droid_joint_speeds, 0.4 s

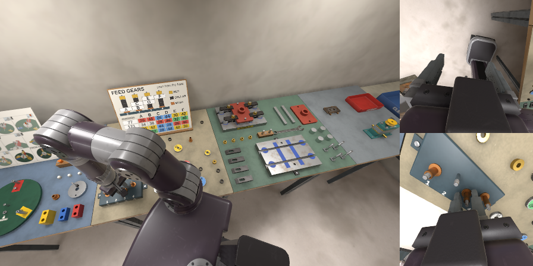R joints -4 29 42 99 1 10 12, 380 -167 57, 0 0 -100, -15 -99 0, 24. L joints 18 16 6 126 0 32 -18, 357 284 236, 0 0 -100, 0 -100 0, 94. Torso joints 820. Base. Head -72 54. Camera -35 -69 826, 18 -55 -81, -95 -30 0

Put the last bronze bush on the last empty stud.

[0.08, -0.35, -0.10, 0.24, -0.01, 0.21, -0.08, 0.75, 0.00, -0.01, 0.00, 0.00, 0.00, 0.00, 0.00, 0.00, 0.000, 0.000, 0.000, 0.000, 0.00, 0.00]
